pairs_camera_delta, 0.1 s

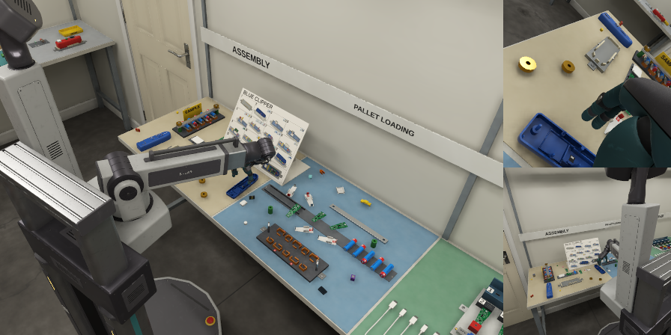R -41 43 1742, 1 76 65, -76 -42 50, 65, tips 15 8 122, 23 88 123, 6 88 123, -9 31 78, -19 32 70. Base. Camera 2065, -1 -76 -65

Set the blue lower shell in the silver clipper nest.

position x=-22 y=+24 z=+21 rotation rx=+0.0 ry=+0.4 rz=+0.3 grip=+1 thumb thumb_x=+0 thumb_y=+0 thumb_z=+0 index index_x=+0 index_y=+0 index_z=+0 middle middle_x=+0 middle_y=+0 middle_z=+0 ring ring_x=+0 ring_y=+0 ring_z=-1 little little_x=+1 little_y=+1 little_z=+0 | base forward=+0 left=+0 turn_left=+0.0
